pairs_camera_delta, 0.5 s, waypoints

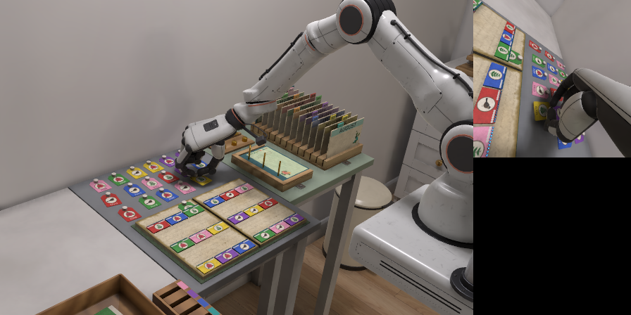R -120 51 1578, -25 77 59, -94 -4 -35, 0, tips 24 53 155, 27 80 157, 9 62 98, -14 57 88, -30 57 79. Base. Camera 825, 9 -87 -48

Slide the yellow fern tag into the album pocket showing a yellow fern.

position x=+11 y=+4 z=-71 rotation rx=+1.1 ry=-0.2 rz=+0.7 thumb thumb_x=+2 thumb_y=+9 thumb_z=-4 index index_x=+1 index_y=-8 index_z=-4 middle middle_x=+1 middle_y=+1 middle_z=-8 ring ring_x=-1 ring_y=+2 ring_z=-8 little little_x=+0 little_y=+2 little_z=-6 | base forward=+0 left=+0 turn_left=+0.0
